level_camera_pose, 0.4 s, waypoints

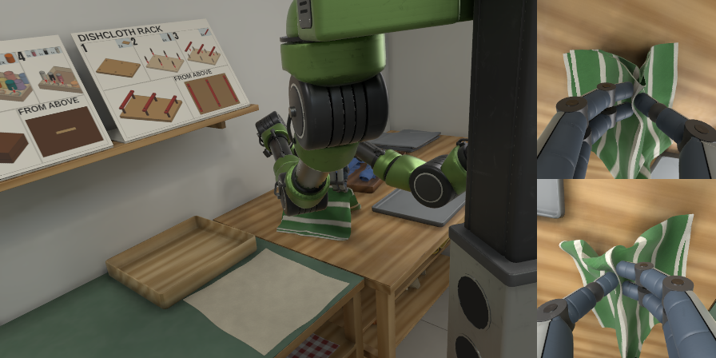R 167 511 1213, 3 100 5, -47 5 -88, 0, tips 0 -17 144, 12 -1 145, -12 0 145. L 16 513 1292, 3 100 4, 52 -5 85, 0, tips 0 16 144, 12 -1 145, -12 1 145. Base. Camera 635, -4 35 94, 99 12 0
R542628553503600505453505412000t500500500i500500500m500500500 L504628573503600504552495585000t500500500i500500500m500500500 B500500500

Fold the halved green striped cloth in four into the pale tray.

R544618551506599511456512411000t500518492i500488493m500487493 L506618571504600506552493585000t500482492i500512494m500512493
